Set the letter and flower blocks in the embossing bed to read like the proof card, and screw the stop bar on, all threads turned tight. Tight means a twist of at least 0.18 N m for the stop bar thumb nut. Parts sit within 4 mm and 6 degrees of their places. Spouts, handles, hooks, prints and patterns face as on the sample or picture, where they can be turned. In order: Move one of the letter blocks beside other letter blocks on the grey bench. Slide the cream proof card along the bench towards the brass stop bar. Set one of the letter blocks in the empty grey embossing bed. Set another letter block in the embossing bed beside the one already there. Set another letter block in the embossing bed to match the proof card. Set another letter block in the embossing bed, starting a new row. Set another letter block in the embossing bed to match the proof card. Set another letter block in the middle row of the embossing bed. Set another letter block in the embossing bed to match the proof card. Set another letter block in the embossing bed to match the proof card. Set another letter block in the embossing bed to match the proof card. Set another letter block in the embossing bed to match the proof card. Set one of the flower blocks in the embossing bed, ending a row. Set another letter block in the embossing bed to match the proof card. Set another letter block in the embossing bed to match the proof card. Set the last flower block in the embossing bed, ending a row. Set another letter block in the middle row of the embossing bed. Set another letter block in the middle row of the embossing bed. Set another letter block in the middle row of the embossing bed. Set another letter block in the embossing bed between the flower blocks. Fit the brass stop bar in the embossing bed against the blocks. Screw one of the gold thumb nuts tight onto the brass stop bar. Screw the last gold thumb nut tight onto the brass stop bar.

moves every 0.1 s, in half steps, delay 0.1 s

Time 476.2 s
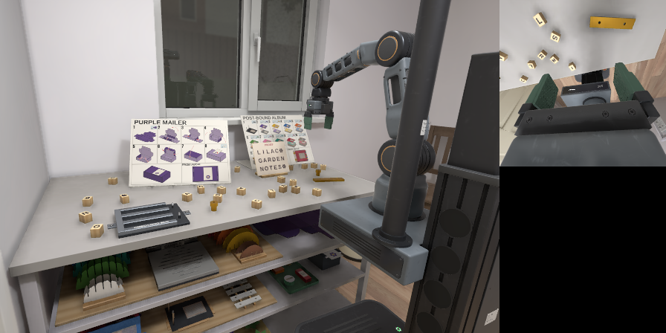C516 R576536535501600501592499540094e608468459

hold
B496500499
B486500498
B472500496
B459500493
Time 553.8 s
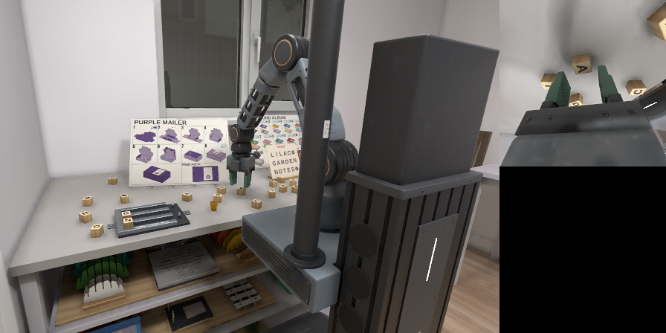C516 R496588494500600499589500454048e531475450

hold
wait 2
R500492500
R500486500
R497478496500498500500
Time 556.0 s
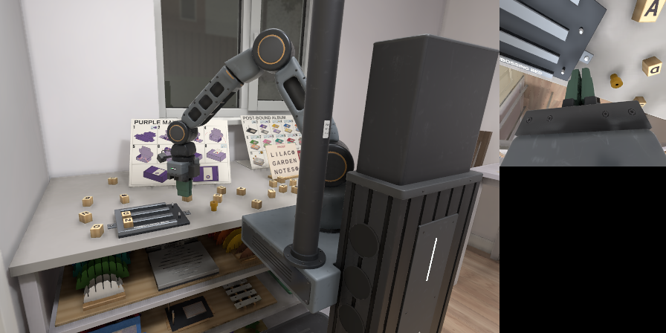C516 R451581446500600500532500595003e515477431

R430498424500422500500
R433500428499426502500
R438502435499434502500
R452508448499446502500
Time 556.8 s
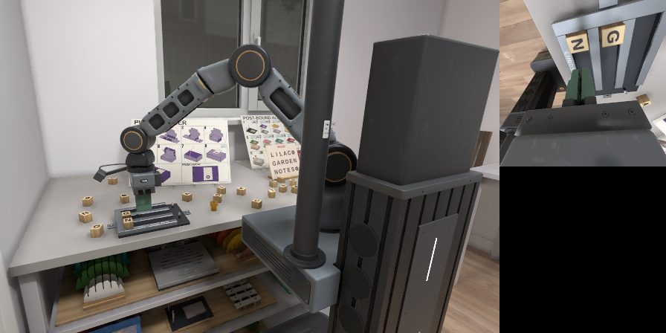C516 R429583423500600500454500589003e500487422

R500510500
hold
hold
hold
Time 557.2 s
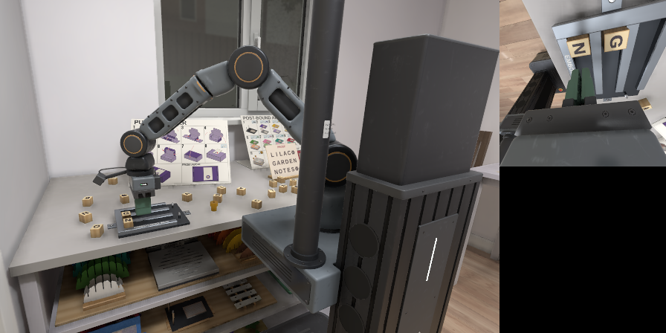C516 R429585423499600500453500588003e500488421

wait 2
R500506500
R500514500501502498500
R500522500
R502526501
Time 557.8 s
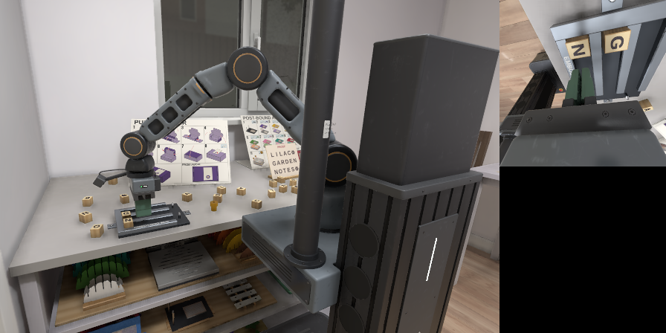C516 R429587423500600500453500589003e499489421

R502524501
R500520500
R500514500
R500508500
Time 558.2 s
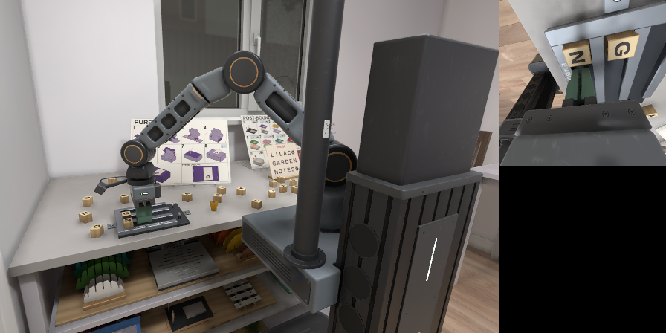C516 R429592423500600500454500589003e497491422

R496502498
R493500497
R492500494
R491500496
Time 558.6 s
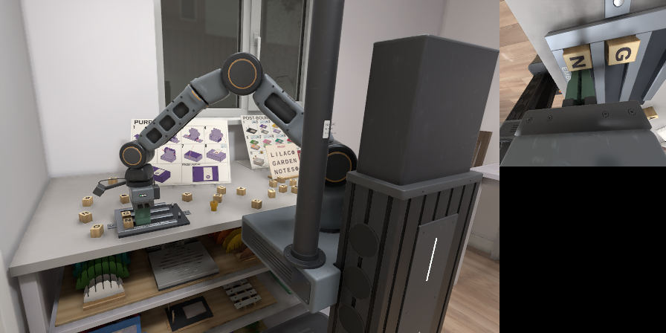C516 R428592423500600500454500589003e496492421

R491500496
R493500497
hold
hold
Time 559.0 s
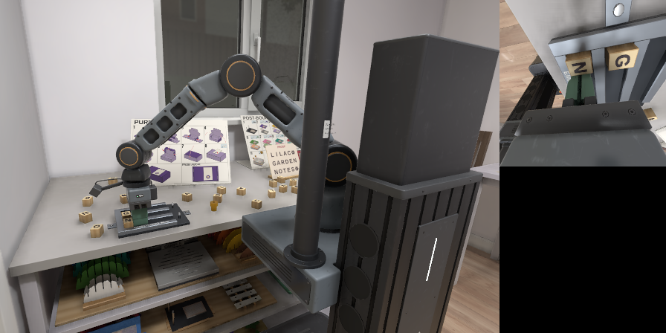C516 R427593422500600500454500589003e495493421

R500500500
R502500501
R504500502501498503500
hold
R500500500500500500500
hold
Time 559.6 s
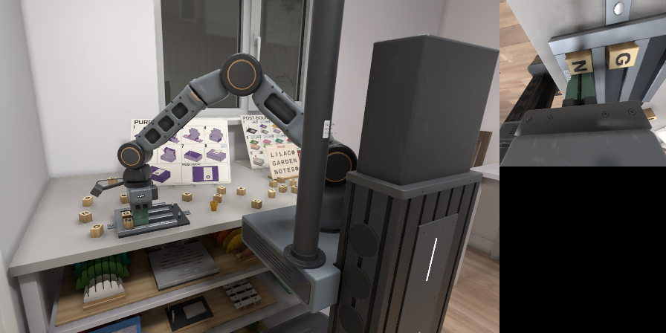C516 R427593422499600500453499588003e496492421

hold
R502488501
R501474503
R503458504500502500500
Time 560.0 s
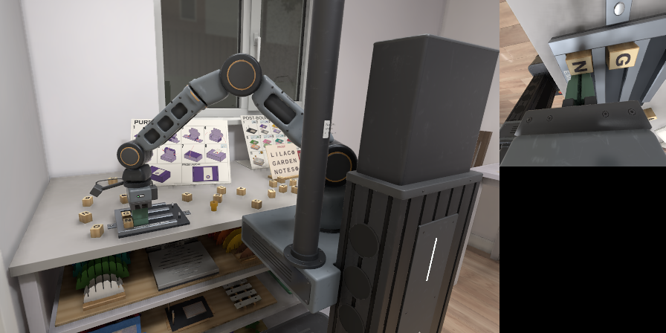C516 R427592422500600500453500588003e496492421

R505454507500506500500
R516464517500518500500
R528482529500530500500
R544494546500546500500
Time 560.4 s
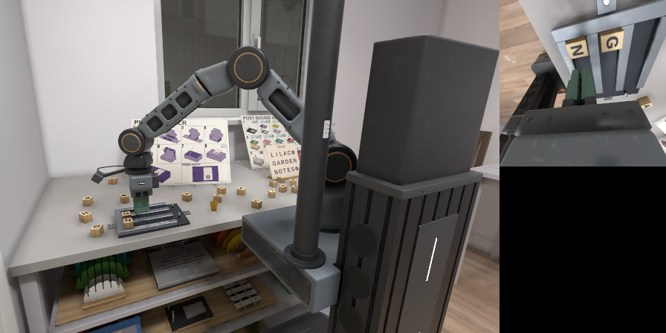C516 R429584424500600500459500591003e500488422

R557498561500560500500
R565498572500572500500
R572500577498576499500
R575500579499580497500
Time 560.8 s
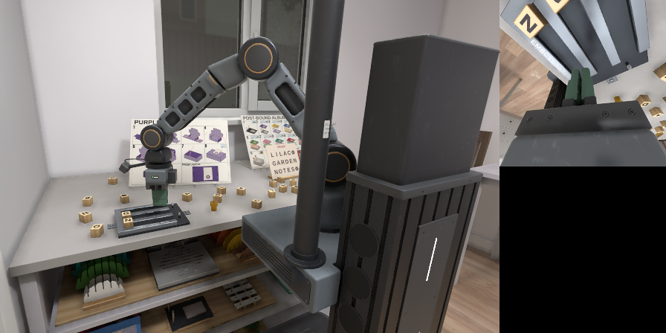C516 R440583436499600500498500600003e507482426

R575500579501580498500
R573500579501580498500
R573500579500578500540
R574500578500578500540
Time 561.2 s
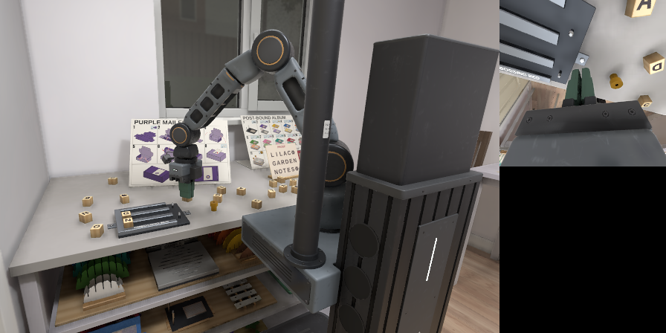C516 R456583452500600500554500584003e516477433

R575498579501578498540
R574498580501578498540
R573500579501578498535
R574500580501580498500
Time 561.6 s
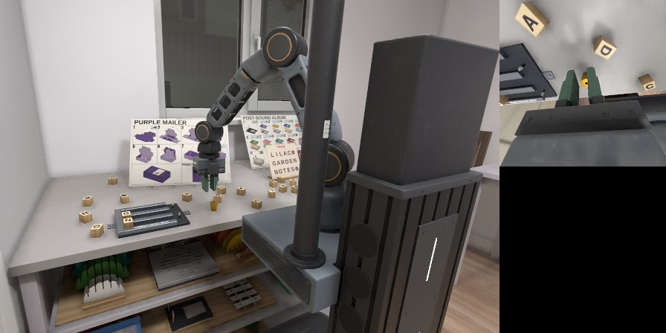C516 R469583467499600500588501548017e524474438

R572500577501578498500
R571502574501576498500
R563506568500568500500
R549510555500554500500
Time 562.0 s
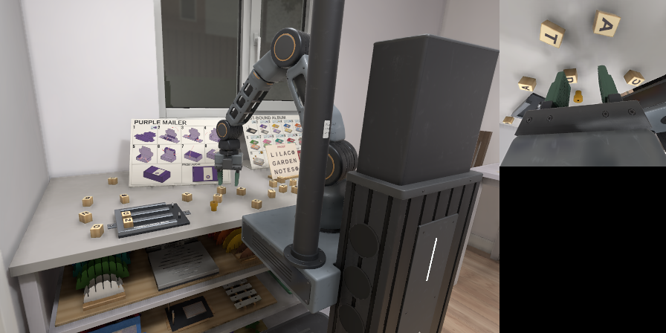C516 R487583485500600500599500486047e530473444

R535514542501540498500
R522516524501522498500
R510516511501510498500
R503514504
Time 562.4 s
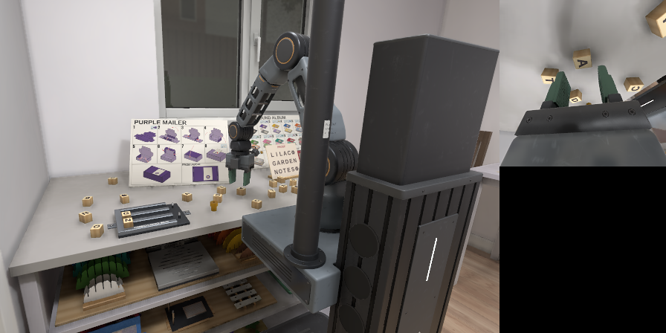C516 R495586494500600500590500456047e532474448

R499510502
R500504500502500501500
hold
R500500500
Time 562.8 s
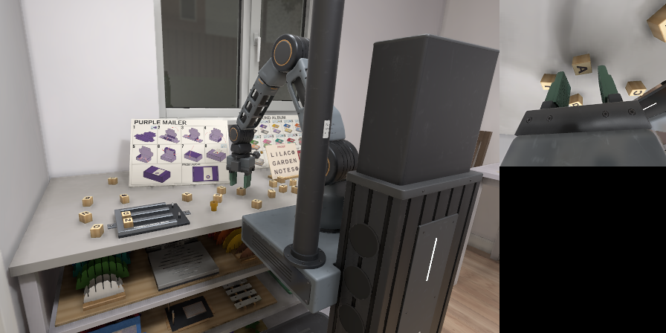C516 R495588494500600500589500455047e531475450

hold
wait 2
R500494500
R500486500
R499478497500498500500
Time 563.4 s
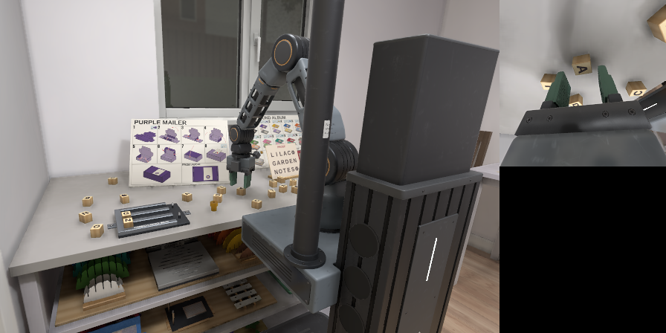C516 R495587494500600500589500455047e531475449

R495476493500494500460
R484482483500482500460
R472490471500470500460
R456496452498452499500
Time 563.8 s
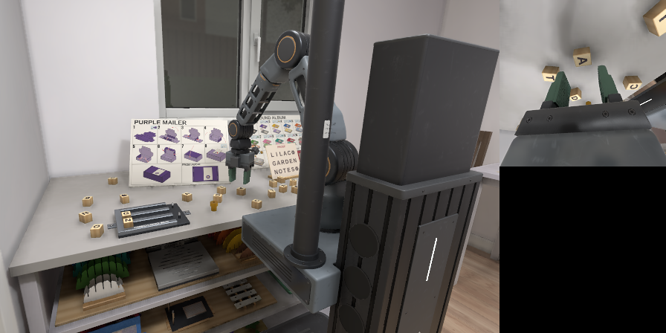C516 R494583492500600501592500460047e532473447

R445498440498440499462
R436498431500428500500
R432496425499424502500
R427496421499420502500
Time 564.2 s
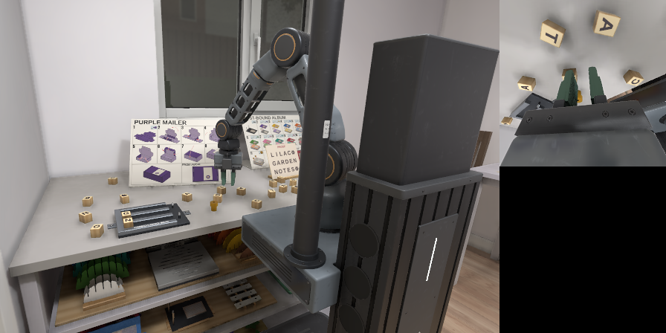C516 R485582483501600500600499493021e529473442

R427498421500420500500
R428498423498420499500
R428498423497420501500
R427498421497420501500
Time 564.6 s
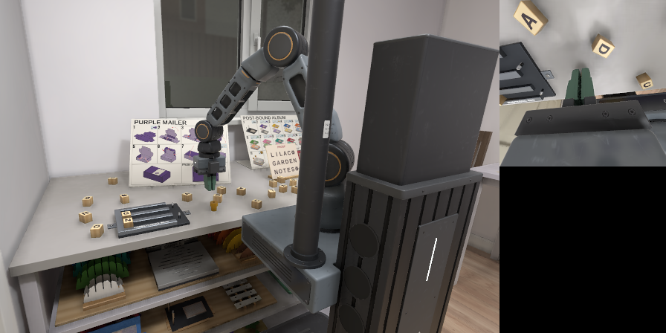C516 R468582465501600501583499555002e523474436

R427498421499422502500
R428496423500420500500
R428496423500420500500
R428498423499420502500
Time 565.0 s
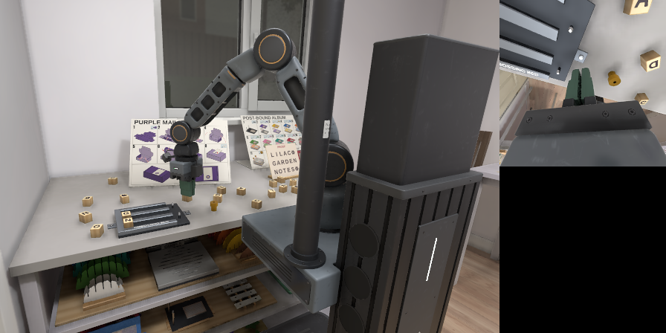C516 R455581450501600500546499589002e515477431

R428498423497422501500
R433500428497426501500
R438502435499432502500
R452508448499446502500
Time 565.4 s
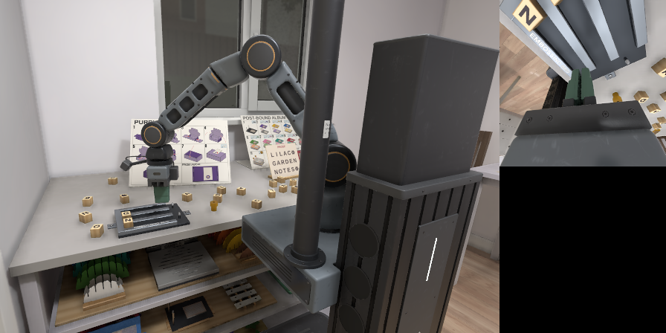C516 R438581432501600500483500599002e506482425

R465512461500462500500
R480516477500478500500
R489516490500488500500
R497514496
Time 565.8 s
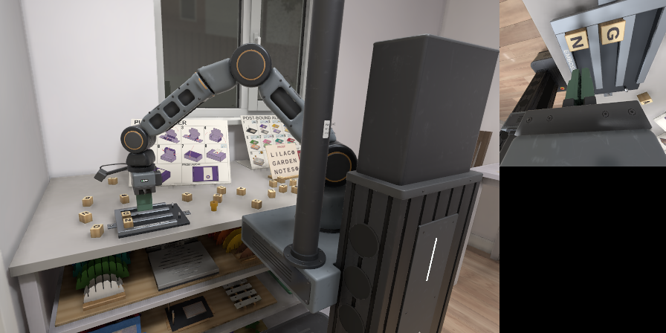C516 R430583424501600501455500589002e500487421

R500510500
hold
hold
hold
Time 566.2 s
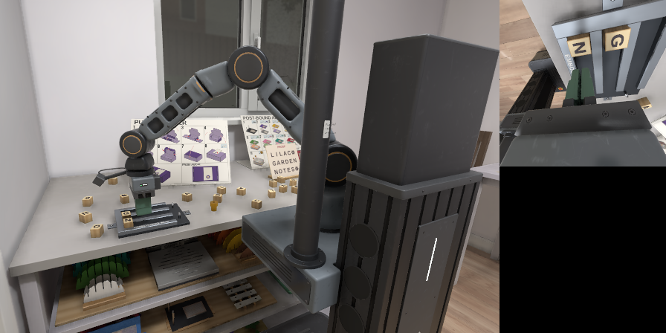C516 R429585423501600501453500588002e499488421

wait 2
R500506500499500502500
R498514499
R500522500
R500526500
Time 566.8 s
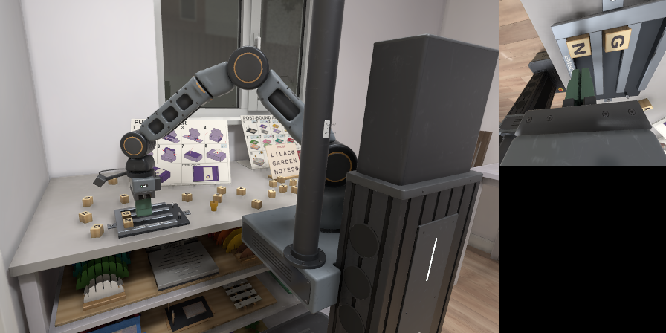C516 R429587423500600500453500588002e499488421

R500524500
R500520500
R500514500
R500508500
